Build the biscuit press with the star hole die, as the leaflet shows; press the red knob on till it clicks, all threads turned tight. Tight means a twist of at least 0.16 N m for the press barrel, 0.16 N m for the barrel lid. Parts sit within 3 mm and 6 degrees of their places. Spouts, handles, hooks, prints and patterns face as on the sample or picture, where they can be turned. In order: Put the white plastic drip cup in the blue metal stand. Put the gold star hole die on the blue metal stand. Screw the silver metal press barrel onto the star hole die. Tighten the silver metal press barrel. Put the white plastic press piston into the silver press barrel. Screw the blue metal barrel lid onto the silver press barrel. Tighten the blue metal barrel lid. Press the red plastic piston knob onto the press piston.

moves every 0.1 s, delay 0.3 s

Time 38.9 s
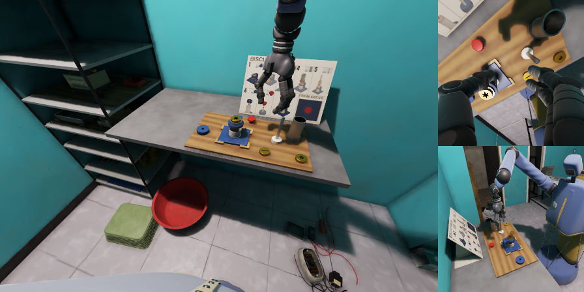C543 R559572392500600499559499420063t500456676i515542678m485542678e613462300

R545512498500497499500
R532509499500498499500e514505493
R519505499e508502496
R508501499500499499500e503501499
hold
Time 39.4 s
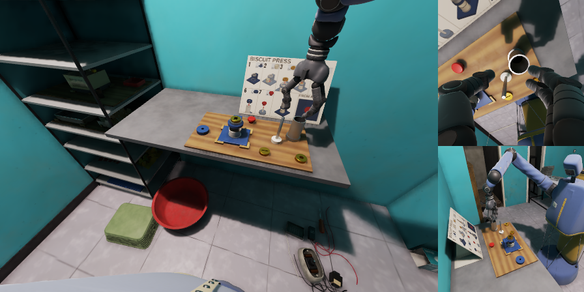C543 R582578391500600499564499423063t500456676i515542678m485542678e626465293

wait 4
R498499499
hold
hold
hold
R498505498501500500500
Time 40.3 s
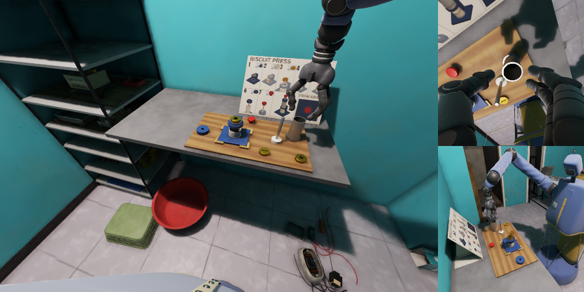C543 R584579391501600499564499423063t500456676i515542678m485542678e627465293

R497512496
R498517496
R498517498t500504500i500496500m500496500
R498516498t500511500i500489500m500489500
R498513499t500509499i500493499m500493499
R499507499501499500500t500502500i500498500m500498500
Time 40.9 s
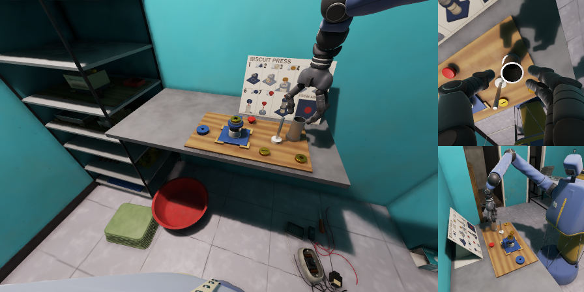C543 R583584390500600500564500423063t500456676i515542678m485542678e629468294

R499501499501498500500t500502500i500498500m500498500
Rt500516496i500488497m500487497
Rt500530490i500477494m500477494
Rt500503500i500498500m500498500
Rt500514496i500488498m500488497
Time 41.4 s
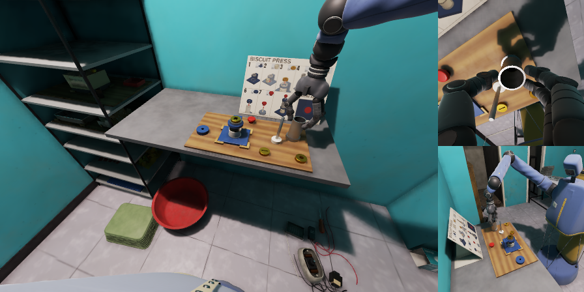C543 R583589389500600501566500425046t500465676i515534678m485534678e631470295

R499497500t500525491i500480494m500479494
R498491500t500525491i500480494m500480494
R496483500500498500500t500523492i500482495m500481495
R487474504500492500500t500520494i500484496m500483496
R477467509499484500500t500519494i500485496m500485496e473482504
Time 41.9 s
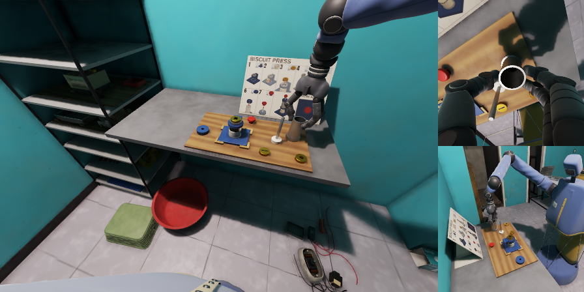C543 R583588390500600501566500425040t500469676i515532677m485532678e631470294

R465463515499476500500t500518495i500486497e460477509
R456462519500470500500t500516495i500487497m500487497e453476511
R450463518500466500500
R448465514500464500500t500515496i500488497m500488497
R445471506500462500500
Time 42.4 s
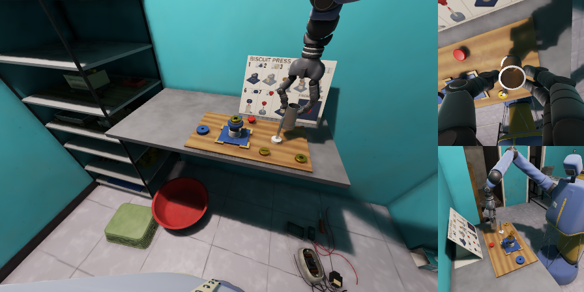C543 R570572396500600500587500450041t500468676i515532678m485532678e615459296

R442479499500461500500t500514496i500489497
R440488490500462500500m500489497
R441495482499463501500
R446501478499467501500
R454505479500473501500t500513496
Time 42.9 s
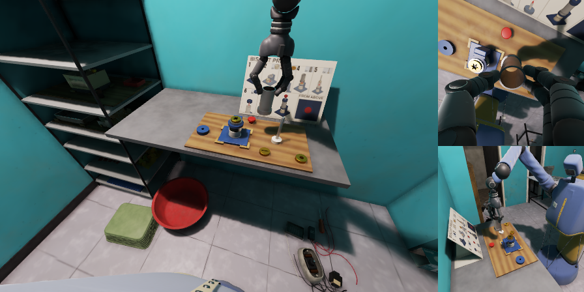C543 R538560397501600500597499523041t500468676i515532678m485532678e590449298

R467504484500481501500
R480502490500488501500
R491501495
hold
R499498499t500515496
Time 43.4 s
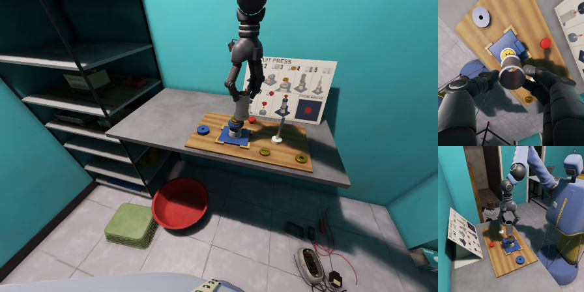C543 R521561389501600500582499557041t500468676i515532678m485532678e581445297

hold
R498498500
R496501503
R493503506
R492506507
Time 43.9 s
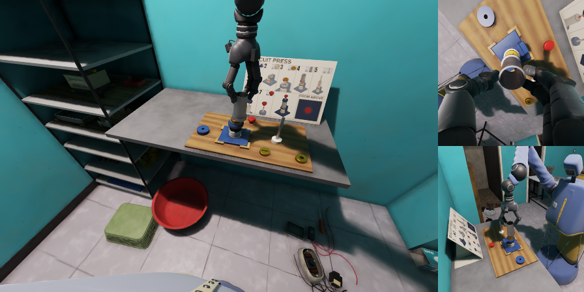C543 R520562389500600500581500558041t500468676i515532678m485532678e581445297

R493507506
R496508503501500500500
R498507500t500514496
R499507499
R499506499
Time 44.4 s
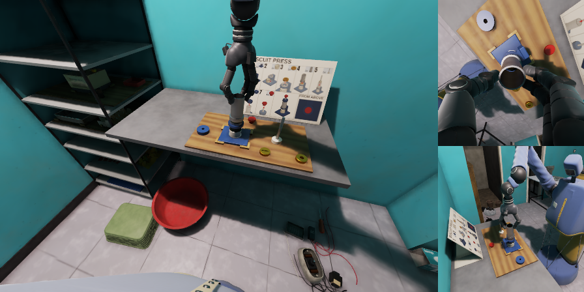C543 R517566392500600500582500558041t500468676i515532678m485532678e579447300

R499504500
hold
R498501500
Rt500516496m500488498
R498501500500502500500t500518495i500487497m500486497
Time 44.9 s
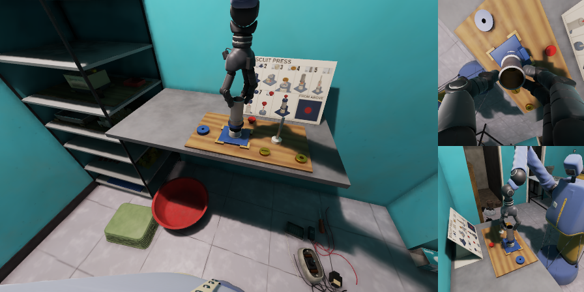C543 R517568392500600501582500558041t500468676i515532677m485531678e580448302

R498501500500513499500t500522493i500484496m500483496
R498501500500527499500m500483495
R498501500500541500500t500521493e510514512
R499500501500551500500t500520494m500484496
R499500501500555500500
R499500501500555499500t500519494i500485497m500485496
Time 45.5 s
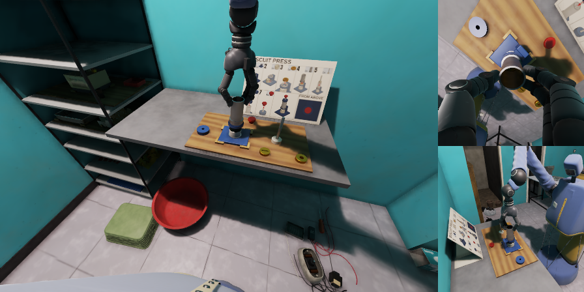C543 R517568392500600500596499526041t500468676i515532677m485531678e582451304

R499500500500554499500
R499500500500554499500i500486496
R500500500500554500500t500518494i500486496e511518513
R500500500500553500500m500486496
R500500500500552499500
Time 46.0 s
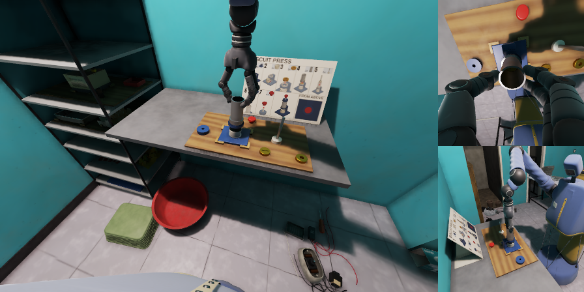C543 R518568393500600500569499428041t500468676i515532678m485532678e590460311

R500500499500551499500
R500500499500551499500e508516510
R500500499500551500500t500520494i500485496m500485496
R500500498500551500500
R500500498500550500500
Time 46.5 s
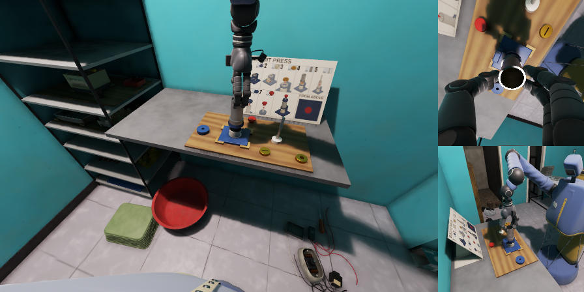C543 R518568393500600499491499400041t500468676i515532678m485531678e595468316

R499500498500548499500e501507505
R499500498500545499500e496496499
R499500498500544499500
R499500498500544500500e503508505
R499500498500544500500e500500500
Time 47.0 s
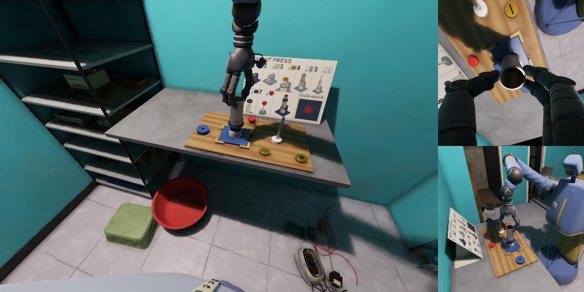C543 R518568393499600500417500444041t500468676i515531678m485531678e598473318

R499500498500543500500e498497499
R498499498500543500500
R498500498500544500500e501503502
R498500498500546500500e497497499
R498499498500548499500
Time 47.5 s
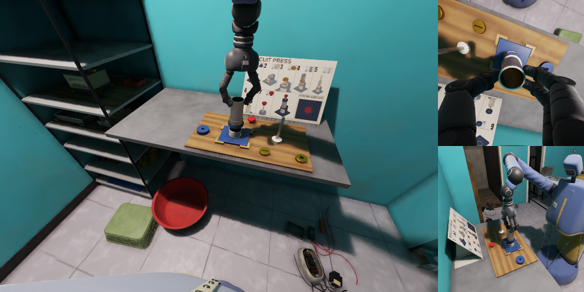C543 R518568392499600500402499520041t500468676i515531678m485531678e599474318

R498500498500547500500t500512497i500491498m500491498e501506504
R498500498500541500500t500503500i500498500m500498500e500501501
R498500498500532500500t500499500i500501500m500501500
R498500499500518500500t500498500i500502500m500502500
Rt500497500i500503500m500503500
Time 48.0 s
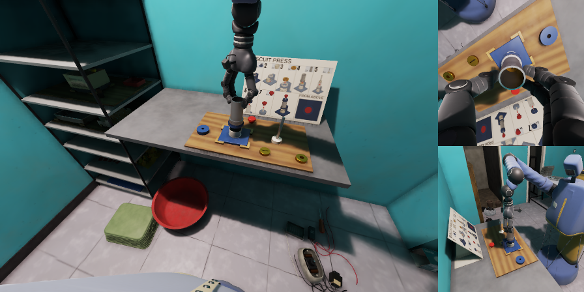C543 R518568392499600501448499585042t500468676i515532678m485532678e599473318

Rt500495500i500505500m500504500
R498499499500494500500t500495500
R498499499500480500500
R499499500500466500500i500501500
R500499500500457500500e493490495
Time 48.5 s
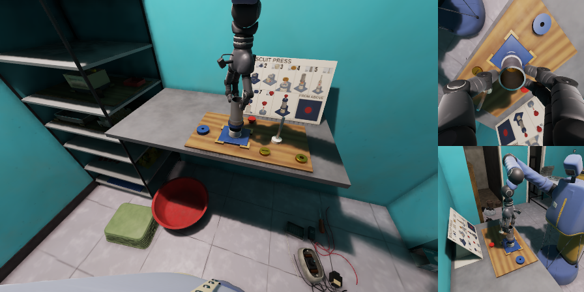C543 R518569392499600501459499591052t500462677i515537678m485537678e599474318

R499499500500452500500
R499499500500450500500
R499498501500449500500e491487493
R499499501500449500500
R499499500500449500500e489485492
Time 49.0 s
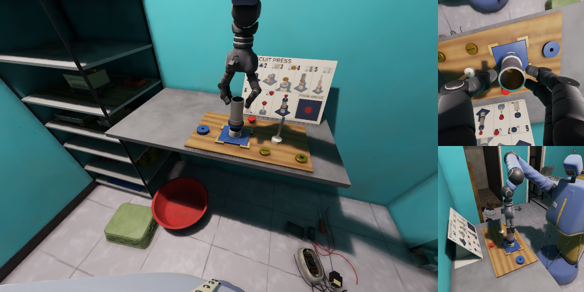C543 R518568392499600500404499529055t500460677i515538678m485538678e597469316

R498499500500449500500
R498499500500448500500
R499499500500447500500e487485491
R499499500500447501500
R498499499500447501500e485484489
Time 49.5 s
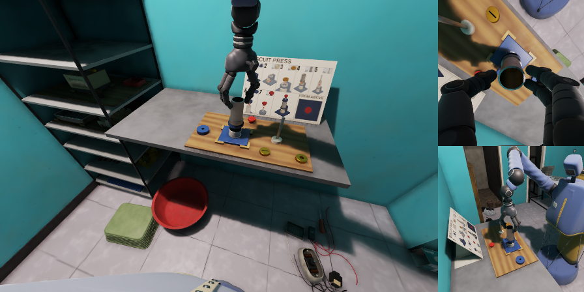C543 R518569393500600499415499448055t500460677i515538678m485538678e591461311

R498499499500447500500
R498498499500447500500
R498499500500447501500
R498499500500445501500e482485488
R498499499500445500500
